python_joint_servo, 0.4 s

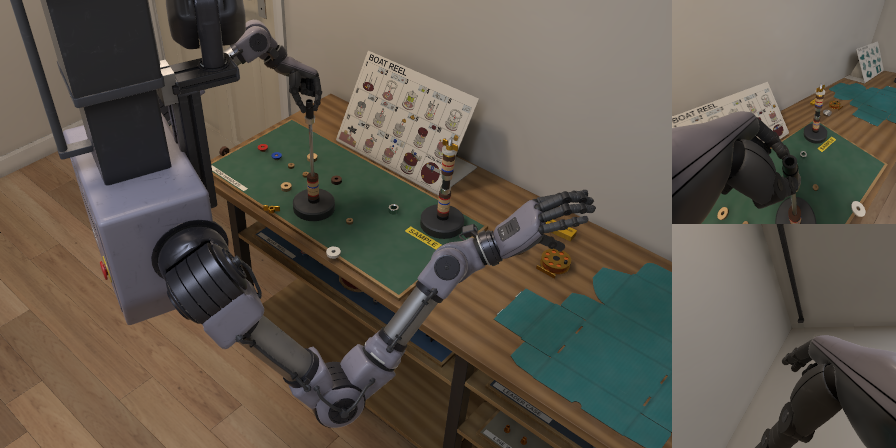R joints 26 14 111 138 30 -136, 684 -318 495, 92 -36 -18, 16 -9 98, 96, tips 15 -12 123, 26 105 124, 5 106 125, -16 106 122, -40 102 103. L joints 23 61 96 83 -79 19, 524 471 347, -7 -48 -88, -100 1 7, 6, tips 15 -32 124, 22 -60 126, 5 -45 63, -12 -43 56, -28 -41 51. Torso joints 491. Base. Camera -125 -1034 1369, 33 68 -66, 90 -44 -1
right.servo_j([0.451, 0.250, 1.929, 2.407, 0.527, -2.369])
right.gripper.move(0.096)
right.move_thumb(0.015, -0.012, 0.123)
right.move_index(0.026, 0.105, 0.124)
right.move_middle(0.005, 0.106, 0.125)
right.move_ring(-0.016, 0.106, 0.122)
right.move_little(-0.040, 0.102, 0.103)
left.servo_j([0.407, 1.066, 1.680, 1.453, -1.374, 0.324])
left.gripper.move(0.006)
left.move_thumb(0.015, -0.032, 0.124)
left.move_index(0.022, -0.060, 0.126)
left.move_middle(0.005, -0.045, 0.063)
left.move_ring(-0.012, -0.043, 0.056)
left.move_little(-0.028, -0.041, 0.051)
torso.move(0.491)
base.move(0.000, 0.000, 0.000)

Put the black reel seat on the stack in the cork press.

left.servo_j([0.396, 1.061, 1.677, 1.449, -1.364, 0.316])
left.gripper.move(0.000)
left.move_thumb(0.018, -0.046, 0.120)
left.move_index(0.021, -0.046, 0.121)
left.move_middle(0.005, -0.044, 0.063)
